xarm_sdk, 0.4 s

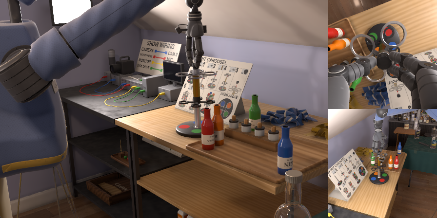R 751 209 311, -1 0 -100, 1 100 0, 22, tips 0 -23 176, 15 22 178, -15 23 178. Base. Camera 168 -1652 663, 22 94 -27, 97 -24 -6
arm.set_servo_cartesian([751.5, 209.1, 311.0, -180.0, -0.6, 179.5])
arm.set_gripper_position(125)
arm.move_thumb(0.0, -22.5, 175.6)
arm.move_index(15.2, 21.9, 177.5)
arm.move_middle(-15.2, 23.0, 177.7)
base.move(0.0, 0.0, 0.0)

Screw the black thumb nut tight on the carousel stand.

arm.set_servo_cartesian([750.0, 210.0, 310.9, -179.9, -0.4, 133.8])
arm.set_gripper_position(40)
arm.move_thumb(0.0, -15.5, 173.0)
arm.move_index(15.2, 15.6, 175.5)
arm.move_middle(-15.2, 14.9, 174.6)
